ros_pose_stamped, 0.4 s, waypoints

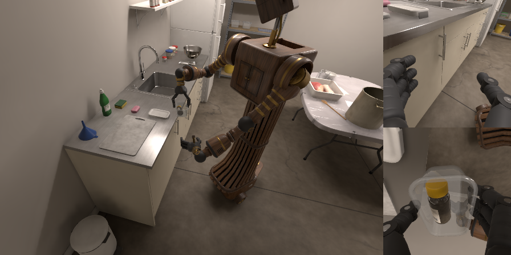R 454 -299 1058, 16 42 -89, -92 39 2, 80, tips 0 -55 144, 23 42 146, 0 43 146, -23 46 147. L 494 -93 889, -25 -92 -29, -97 26 0, 102, tips 0 61 145, 23 -59 146, 0 -59 146, -23 -59 146. Camera 1050 721 1844, -43 -63 -65, -85 52 7
right_pose: {position: {x: 0.4539, y: -0.2991, z: 1.0582}, orientation: {x: -0.536, y: 0.811, z: 0.136, w: 0.190}}
right_gripper: {position: 0.0802}
right_thumb: {thumb_x: 0.0000, thumb_y: -0.0546, thumb_z: 0.1444}
right_index: {index_x: 0.0230, index_y: 0.0422, index_z: 0.1464}
right_middle: {middle_x: 0.0000, middle_y: 0.0433, middle_z: 0.1463}
right_ring: {ring_x: -0.0230, ring_y: 0.0464, ring_z: 0.1465}
left_pose: {position: {x: 0.4936, y: -0.0928, z: 0.8891}, orientation: {x: 0.490, y: -0.638, z: 0.362, w: 0.471}}
left_gripper: {position: 0.1019}
left_thumb: {thumb_x: 0.0000, thumb_y: 0.0607, thumb_z: 0.1450}
left_index: {index_x: 0.0230, index_y: -0.0589, index_z: 0.1464}
left_middle: {middle_x: 0.0000, middle_y: -0.0589, middle_z: 0.1464}
left_ring: {ring_x: -0.0230, ring_y: -0.0589, ring_z: 0.1464}

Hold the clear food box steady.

right_pose: {position: {x: 0.4558, y: -0.2413, z: 0.9554}, orientation: {x: -0.566, y: 0.784, z: 0.152, w: 0.208}}
right_gripper: {position: 0.0654}
right_thumb: {thumb_x: 0.0000, thumb_y: -0.0357, thumb_z: 0.1442}
right_index: {index_x: 0.0230, index_y: 0.0316, index_z: 0.1456}
right_middle: {middle_x: 0.0000, middle_y: 0.0334, middle_z: 0.1457}
right_ring: {ring_x: -0.0230, ring_y: 0.0319, ring_z: 0.1456}
left_pose: {position: {x: 0.4937, y: -0.0925, z: 0.8892}, orientation: {x: 0.490, y: -0.638, z: 0.362, w: 0.471}}
left_gripper: {position: 0.1021}
left_thumb: {thumb_x: 0.0000, thumb_y: 0.0609, thumb_z: 0.1449}
left_index: {index_x: 0.0230, index_y: -0.0586, index_z: 0.1465}
left_middle: {middle_x: 0.0000, middle_y: -0.0586, middle_z: 0.1465}
left_ring: {ring_x: -0.0230, ring_y: -0.0586, ring_z: 0.1465}
